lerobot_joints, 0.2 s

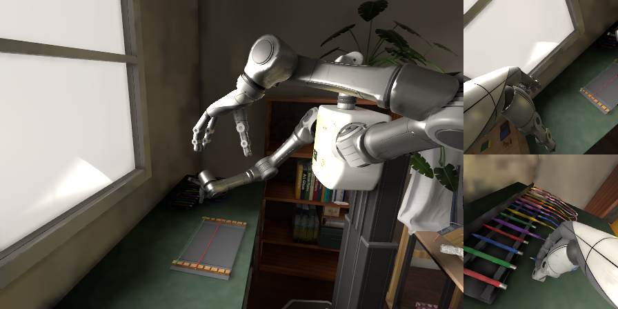R joints 29 27 -40 78 4 -104 139, 649 -361 21, 25 -5 -97, -20 -98 0, 0, tips 19 44 122, 21 59 123, 7 49 68, -11 46 61. L joints 55 112 -26 130 109 -65 27, 482 382 547, 0 0 -100, -94 34 0, 104, tips 9 10 133, 25 -112 135, 6 -113 135, -11 -113 131. Torso joints 829. Base. Camera 451 1007 718, 2 -96 -29, -100 -3 2
{"right_j1.pos": 29.4, "right_j2.pos": 27.0, "right_j3.pos": -39.6, "right_j4.pos": 78.0, "right_j5.pos": 3.9, "right_j6.pos": -103.8, "right_j7.pos": 139.3, "right_grip.pos": 0, "right_thumb_x.pos": 18.6, "right_thumb_y.pos": 43.9, "right_thumb_z.pos": 122.3, "right_index_x.pos": 20.6, "right_index_y.pos": 58.5, "right_index_z.pos": 123.5, "right_middle_x.pos": 7.4, "right_middle_y.pos": 48.7, "right_middle_z.pos": 67.8, "right_ring_x.pos": -10.7, "right_ring_y.pos": 46.2, "right_ring_z.pos": 60.5, "left_j1.pos": 55.3, "left_j2.pos": 112.0, "left_j3.pos": -26.2, "left_j4.pos": 130.5, "left_j5.pos": 108.7, "left_j6.pos": -64.6, "left_j7.pos": 26.9, "left_grip.pos": 100, "left_thumb_x.pos": 8.8, "left_thumb_y.pos": 10.0, "left_thumb_z.pos": 133.1, "left_index_x.pos": 24.9, "left_index_y.pos": -112.4, "left_index_z.pos": 134.9, "left_middle_x.pos": 6.5, "left_middle_y.pos": -112.6, "left_middle_z.pos": 135.3, "left_ring_x.pos": -11.3, "left_ring_y.pos": -113.3, "left_ring_z.pos": 131.3, "t1.pos": 828.7, "forward.pos": 0.0, "left.pos": 0.0, "turn_left.pos": 0.0}

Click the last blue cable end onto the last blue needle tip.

{"right_j1.pos": 30.0, "right_j2.pos": 26.7, "right_j3.pos": -39.5, "right_j4.pos": 77.0, "right_j5.pos": 4.1, "right_j6.pos": -103.7, "right_j7.pos": 139.1, "right_grip.pos": 0, "right_thumb_x.pos": 19.5, "right_thumb_y.pos": 50.4, "right_thumb_z.pos": 119.8, "right_index_x.pos": 20.5, "right_index_y.pos": 53.0, "right_index_z.pos": 121.0, "right_middle_x.pos": 7.4, "right_middle_y.pos": 48.7, "right_middle_z.pos": 67.7, "right_ring_x.pos": -10.7, "right_ring_y.pos": 46.2, "right_ring_z.pos": 60.4, "left_j1.pos": 55.3, "left_j2.pos": 112.1, "left_j3.pos": -26.3, "left_j4.pos": 130.5, "left_j5.pos": 108.8, "left_j6.pos": -64.5, "left_j7.pos": 26.8, "left_grip.pos": 100, "left_thumb_x.pos": 8.8, "left_thumb_y.pos": 10.0, "left_thumb_z.pos": 133.1, "left_index_x.pos": 24.9, "left_index_y.pos": -112.4, "left_index_z.pos": 134.9, "left_middle_x.pos": 6.5, "left_middle_y.pos": -112.6, "left_middle_z.pos": 135.3, "left_ring_x.pos": -11.3, "left_ring_y.pos": -113.3, "left_ring_z.pos": 131.3, "t1.pos": 828.7, "forward.pos": 0.1, "left.pos": 0.0, "turn_left.pos": 0.0}
